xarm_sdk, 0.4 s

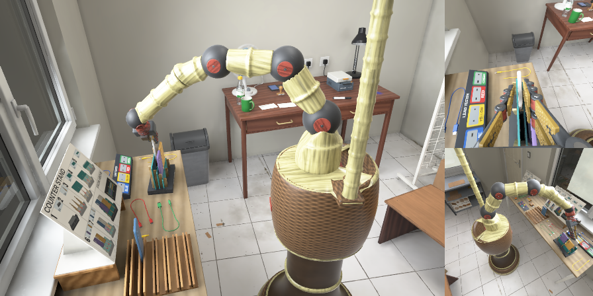R 737 -339 149, 5 -70 -71, -100 -9 2, 19. Base. Camera 325 1002 871, 5 -86 -51, -100 -2 -6
arm.set_servo_cartesian([737.0, -338.5, 148.5, 178.5, -44.7, -84.0])
arm.set_gripper_position(125)
base.move(0.0, 0.0, 0.0)

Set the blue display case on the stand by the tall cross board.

arm.set_servo_cartesian([729.4, -267.1, 181.0, 178.5, -44.6, -83.6])
arm.set_gripper_position(157)
base.move(0.0, -0.1, 0.0)
